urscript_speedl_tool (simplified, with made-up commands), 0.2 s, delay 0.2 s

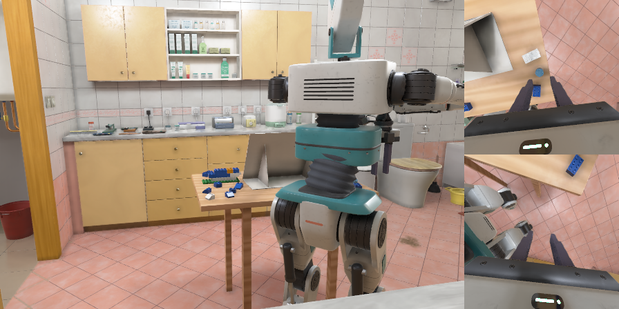R 585 330 1289, 0 100 0, 95 0 32, 46. L 612 357 1598, 0 100 1, 99 0 12, 46. Base. Camera 475, 0 19 98, 100 1 0

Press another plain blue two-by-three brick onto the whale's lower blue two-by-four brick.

right: speedl(in_tool([0.000, 0.000, 0.000, 0.00, 0.00, 0.00]), a=5)
right: rq_move(163)
left: speedl(in_tool([-0.096, -0.038, 0.110, 0.01, 0.03, 0.31]), a=5)
left: rq_move(163)
set_base([0.000, 0.000, 0.00])
